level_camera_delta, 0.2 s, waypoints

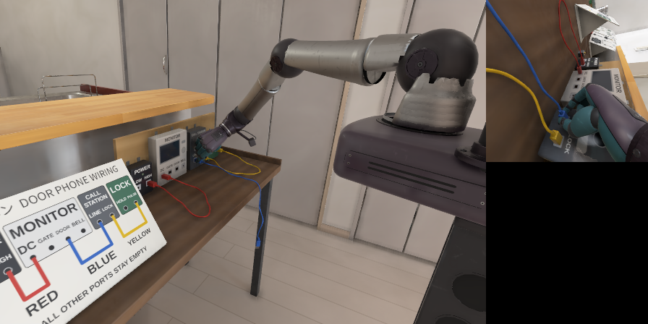R -135 384 1003, -55 79 27, -44 0 -90, 1, tips 17 36 124, 16 59 126, 7 45 63, -10 43 56, -22 42 51. Camera 1127, 3 36 93, 100 -7 0

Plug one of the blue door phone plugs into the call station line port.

R501500500500500500499t504528487i506469484m500500500r500500500l500500501
